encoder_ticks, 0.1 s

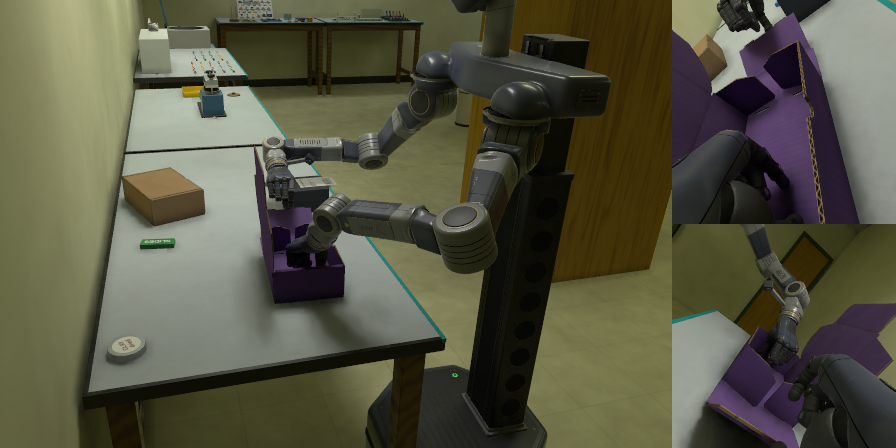R joints 60 50 -66 63 115 -95 -93, 463 -222 66, 1 56 -83, 0 83 56, 25, tips 16 20 105, 16 77 108, 6 44 74, -10 41 66, -22 39 59. L joints 45 72 -103 94 87 -44 -26, 456 64 17, 0 -1 -100, -33 94 -1, 14, tips 14 -27 124, 15 -69 125, 6 -43 74, -10 -40 66, -22 -39 59. Torso joints 541. Base. Camera 677 1198 677, -22 -89 -41, -97 23 2
2733,2616,1303,2764,3360,966,994,25,16,20,105,16,77,108,6,44,74,-10,41,66,-22,39,59,2560,2870,875,3121,3033,1552,1757,14,14,-27,124,15,-69,125,6,-43,74,-10,-40,66,-22,-39,59,541,0,0,2048

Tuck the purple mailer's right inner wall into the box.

2735,2644,1284,2867,3335,1016,1090,26,15,19,105,16,77,108,7,44,74,-10,41,66,-21,39,59,2558,2865,870,3114,3030,1553,1753,16,16,-27,125,14,-73,126,6,-43,74,-10,-40,66,-21,-39,59,540,0,0,2048
